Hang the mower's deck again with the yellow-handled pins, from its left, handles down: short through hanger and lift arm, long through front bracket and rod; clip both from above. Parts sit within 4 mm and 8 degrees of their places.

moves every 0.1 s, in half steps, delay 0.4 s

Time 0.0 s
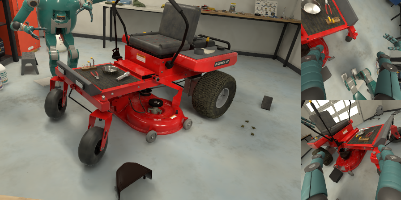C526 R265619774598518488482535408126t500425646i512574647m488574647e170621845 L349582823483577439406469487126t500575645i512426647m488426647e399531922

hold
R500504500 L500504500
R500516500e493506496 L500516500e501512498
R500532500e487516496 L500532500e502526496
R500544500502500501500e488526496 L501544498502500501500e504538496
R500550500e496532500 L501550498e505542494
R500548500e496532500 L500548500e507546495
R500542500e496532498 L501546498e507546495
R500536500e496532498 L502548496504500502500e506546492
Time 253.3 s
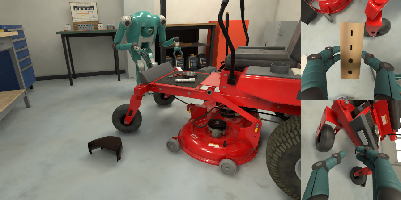C522 R487601811563557448515425436025t500478645i512520646m488520646e386570881 L583609867507590457401500483045t500531645i512470646m488470646e538575953

B502526492
B502525492
B501524492
B501524492
B501523493
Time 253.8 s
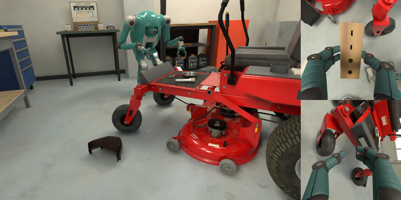C522 R497601816562557446513425435025t500478645i512520646m488520646e399570890 L596609869506590457401500487045t500531645i512469646m488470646e553575956

B501521493
B501521493
B501520494
B501519494
B502518494
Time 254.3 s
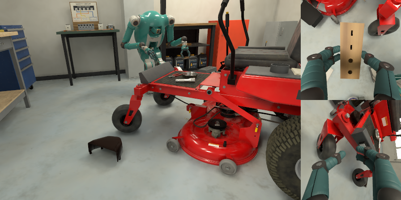C522 R507601820560557444511425435025t500478645i512520646m488520646e411570897 L607610871505590457401500489045t500531645i512469646m488470646e567575959

B501517494
B501516495
B501515495
B501514496
B501514496
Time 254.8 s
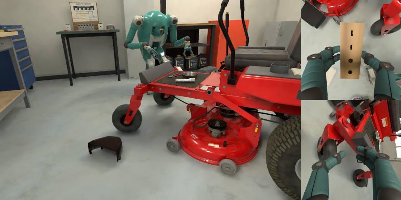C522 R514601823559557443510425434025t500478645i512520646m488520646e420570903 L615609871504590457400500492045t500531645i512469646m488470646e578575960

B500513496
B500511496
B501510496
B501509497
B500509498
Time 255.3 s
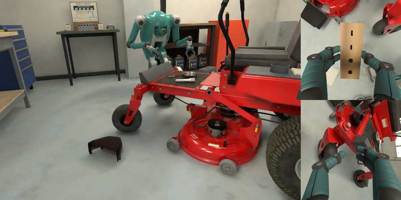C522 R520601826558557442508425434025t500478645i512520646m488520646e428570907 L622609872503590457400500494045t500531645i512469646m488470646e586575961

B500508498
B500506498
B501505498
B501504498
B500504499
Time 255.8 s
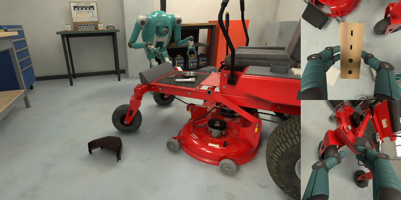C522 R524601827557557441508425434025t500478645i512520646m488520646e433570909 L626610872502590457400500495045t500531645i512469646m488470646e592575962

hold
hold
B500501499
B500501498
B500502496
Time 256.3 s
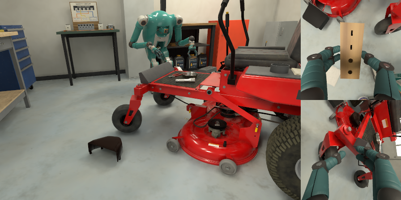C522 R526601828557557441507425434025t500478645i512520646m488520646e435570911 L628610872502590457400500495045t500531645i512469646m488470646e595575963

B500504494
B499506491
B499507489
B499507488
B499508487
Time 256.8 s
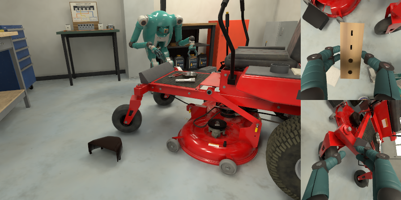C522 R525601828556557440507425434025t500478645i512520646m488520646e436570912 L628609872502590456400500496045t500531645i512469646m488470646e596575962

B499509485
B499510484
B499510484
B498510484
B498510484
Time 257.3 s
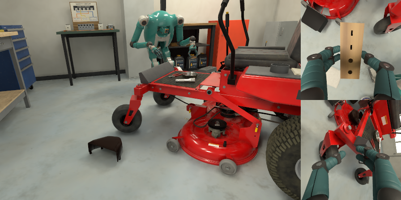C522 R524601830554557438504425434025t500478645i512520646m488520646e438570917 L629609869500590456400500501045t500531645i512469646m488470646e600575961

B499510484
B499510485
B499509486
B499507488
B499506490
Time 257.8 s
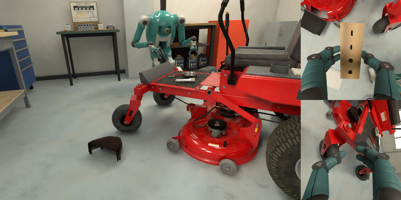C522 R523601833550557435500425434025t500478645i512520646m488520646e442570925 L630609865497590457400500507045t500531645i512469646m488470646e607575959

B499505491
B500504493
B500503496
B500502498
hold
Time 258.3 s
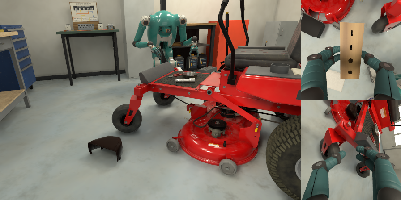C522 R522601835546557433496425434025t500478645i512520646m488520646e446570931 L631609862495590457401500512045t500531645i512469646m488470646e612575956

hold
hold
hold
hold
hold
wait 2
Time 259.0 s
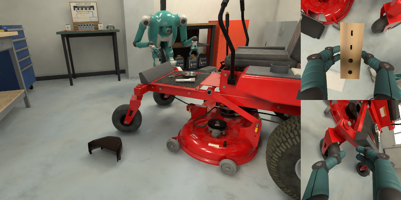C522 R522601835546557432496425434025t500478645i512520646m488520646e448570932 L631609861494590457401500513045t500531645i512469646m488470646e614575955

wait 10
B501502498
B502506494
B505511489
B507516484
B509520479
B511524475
B513528471
B514531468
B515533465
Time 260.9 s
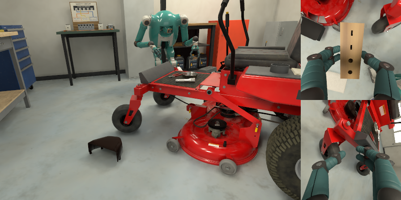C522 R523601834543557431494425434025t500478645i512520646m488520646e452570934 L633609857493590457401500516045t500531645i512469646m488470646e619575952

B516535464
B517536463
B517536463
B516535463
B515533464
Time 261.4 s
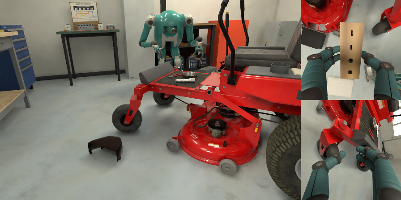C522 R528601832535557426486425435025t500478645i512520646m488520646e468570939 L639609841488590458404500527045t500531645i512469646m488470646e636575937

B514531467
B513529470
B512526473
B510522477
B508518482
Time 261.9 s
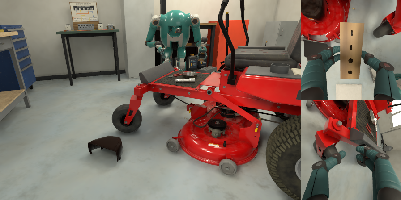C522 R533601828524557422477425438025t500478645i512520646m488520646e489570942 L645610821482590460408500540045t500531645i512469646m488470646e655575917

B506513487
B503507492
B501503496
B499503495
B498506487
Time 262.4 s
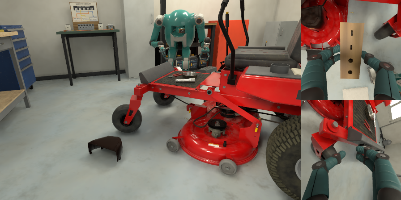C522 R537601824517557420471425440025t500478645i512520646m488520646e504570942 L647610807479590462413500549045t500531645i512469646m488470646e667575901

B498510477
B497515467
B496520459
B496523451
B496526444
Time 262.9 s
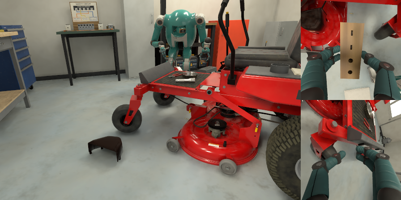C522 R536601825514557419469425441025t500478645i512520646m488520646e508570944 L647609804478590463414500552045t500531645i512469646m488470646e669575898

B495529439
B494532432
B494534427
B495536424
B495537422
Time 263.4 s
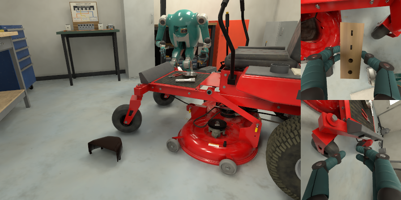C522 R534601834501557418460425447025t500478645i512520646m488520646e525570956 L639609796472590467424500565045t500531645i512469646m488470646e677575884

B494537421
B494537420
B494537420
B494536422
B495536424
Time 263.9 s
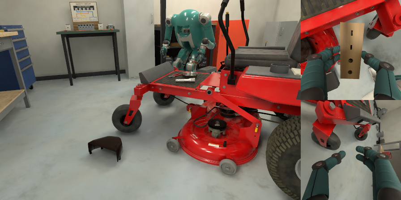C522 R533601850478557421447425460025t500478645i512520646m488520646e558570970 L623609784464590476445500584045t500531645i512469646m488470646e684575859

B495534428
B495532432
B495528438
B495525445
B496522452
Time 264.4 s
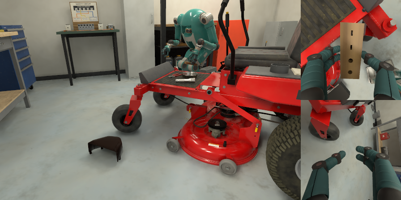C522 R537601867456557431438425478025t500478645i512520646m488520646e597570974 L604609778458590488473500596045t500531645i512469646m488470646e684575830

B496519460
B497515469
B498511477
B499506486
hold
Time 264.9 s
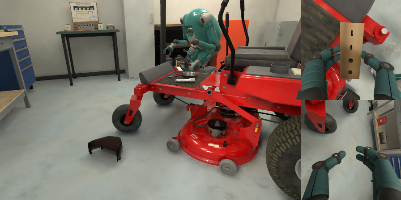C522 R544601879441557443434425493025t500478645i512520646m488520646e626570970 L588609776457590498495500600045t500531645i512469646m488470646e678575810

hold
hold
hold
L504508468498514494500
L506516437495526488500
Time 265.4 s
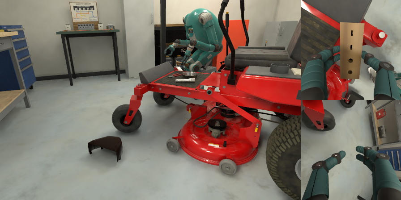C522 R546601883437557448434425498025t500478645i512520646m488520646e635570966 L583610777456590501503500600045t500531645i512469646m488470646e675575803

L504516425497530487500
L501512428497532487500
L496510429497532487500
L492510430497530487500
L491516431497530487500
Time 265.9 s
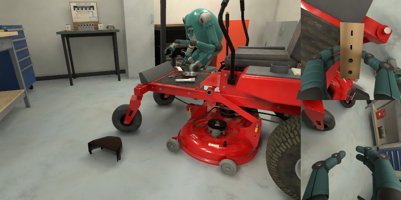C522 R546601883437557448434425498025t500478645i512520646m488520646e635570966 L584611770461592503512502599045t500531645i512469646m488470646e674574795

L488522434495528488500
L486522444495522491500
L489518460498516494500
L492514473499512496500
L496512480497508497500
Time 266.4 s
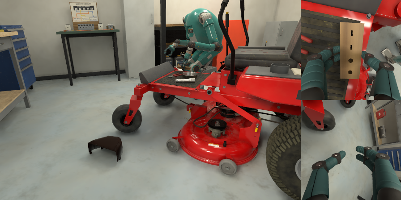C522 R546601883437557448434425498025t500478645i512520646m488520646e635570966 L583616751475596511541501591045t500531645i512469646m488470646e666568774

L496506490
hold
L500498500
hold
L500500500
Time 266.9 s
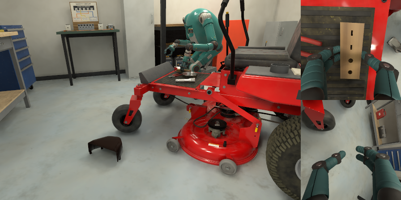C522 R546601883437557448434425498025t500478645i512520646m488520646e635570966 L580620740482598512555500584045t500531645i512469646m488470646e658565765

L500504500
L500510500t500483495m500512497
L500510500
L500508500
L500508500
L500508500
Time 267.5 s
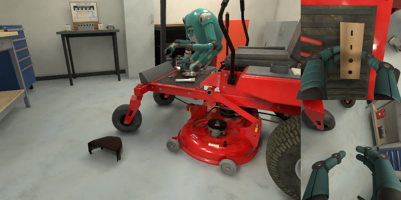C522 R546601883437557448434425498025t500478645i512520646m488520646e635570966 L580621740482598511555500584045t500531645i512469646m488470646e658565765

L500500500
hold
L500500500
hold
hold
hold
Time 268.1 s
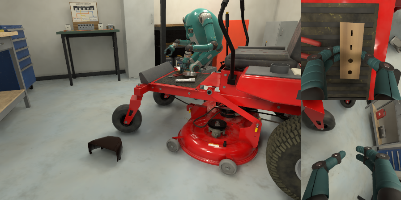C522 R546601883437557448434425498025t500478645i512520646m488520646e635570966 L580623740482598511555500584045t500531645i512469646m488469646e657565766

Lt500485496m500512498
Lt500493498i500506499m500506499
Lt500501500i500499500m500499500
Lt500502500i500498500m500498500
Lt500502500i500497500m500497500
Lt500503500i500496500m500496500
Lt500508500i500493500m500493500
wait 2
Lt500502500
hold
L500494500
L500482500
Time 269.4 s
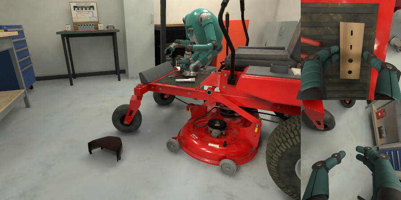C522 R546601883437557448434425498025t500478645i512520646m488520646e635570966 L580623740482598511555500584060t500539645i512462646m488462646e657565766

L500468500
L500456500
L495458507496488498500
L488474513489466494500
L491488526483452493500
L500496540480450496500t500499500i500501500m500501500
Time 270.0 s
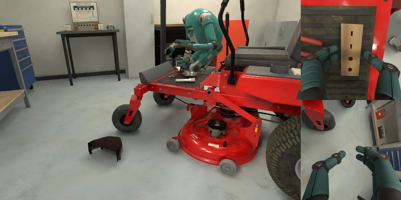C522 R546601883437557448434425498025t500478645i512520646m488520646e635570966 L580619740482598511555501584063t500541645i512461646m488461646e658565765

L512502553480450499500t500491500i500509500m500509500
L521508561481450503500t500488500i500512500m500512500
L532512570481450506500t500488500i500512500m500512500
L543516580481450509500t500488500i500512500m500512500
L550522581481450511500t500488500i500512500m500512500
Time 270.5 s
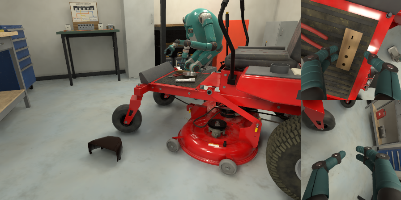C522 R546601883437557448434425498025t500478645i512520646m488520646e635570966 L579613745485599495527509596063t500541645i512461646m488461646e658568770

L554528575482452516500t500488500i500512500m500512500
L558534566486454520500t500497500i500502500m500501500
L561538558488454523500t500495499i500504499m500504499e573480611
L563542546492454528500t500496500i500504500m500504500e574466603
L566548536495456531500t500495499i500504499m500504499e571456597
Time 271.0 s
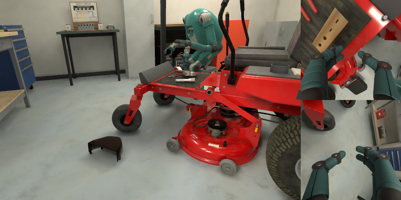C522 R546601883437557448434425498025t500478645i512520646m488520646e635570966 L588617764487595471479526594030t500524645i512477647m488477647e668576794

L559546525498464528500t500491497i500508498m500508498
L548538516501472526500t500499500i500503500m500503500e546462547
L531524508502482517500t500497499i500502499m500502499e530476516
L513510502t500493497i500505498m500505498
Lt500499500i500501500m500501500
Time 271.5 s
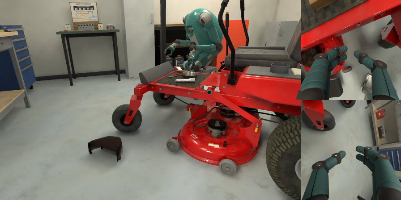C522 R546601883437557448434425498025t500478645i512520646m488520646e635570966 L605627778481587455435523573014t500515645i512484646m488484646e688569824

L500500500t500496499i500504500m500504500
Lt500494498i500506499m500506499
Lt500505503i500497502m500497502
Lt500507503
L497500500i500494502m500494502
